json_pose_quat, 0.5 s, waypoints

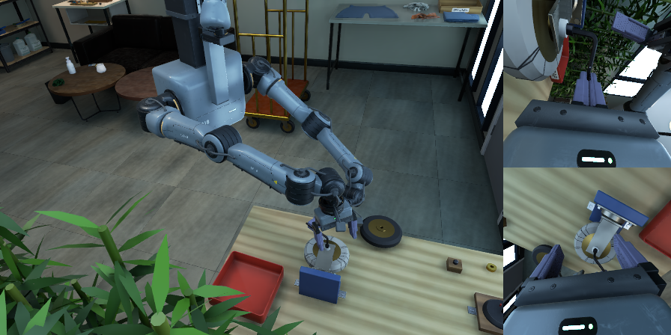R 729 -74 196, 15 8 -99, -43 -89 -14, 94. L 613 -41 143, -2 -100 0, -1 0 100, 5. Base. Camera 1129 -689 1014, -62 50 -60, 66 75 -7
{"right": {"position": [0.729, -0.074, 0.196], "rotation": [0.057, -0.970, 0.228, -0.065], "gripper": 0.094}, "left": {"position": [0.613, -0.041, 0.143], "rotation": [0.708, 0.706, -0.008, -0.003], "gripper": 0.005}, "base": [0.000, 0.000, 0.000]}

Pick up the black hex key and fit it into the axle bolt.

{"right": {"position": [0.729, -0.072, 0.194], "rotation": [0.057, -0.967, 0.241, -0.064], "gripper": 0.054}, "left": {"position": [0.613, -0.041, 0.139], "rotation": [0.707, 0.707, -0.006, -0.005], "gripper": 0.000}}
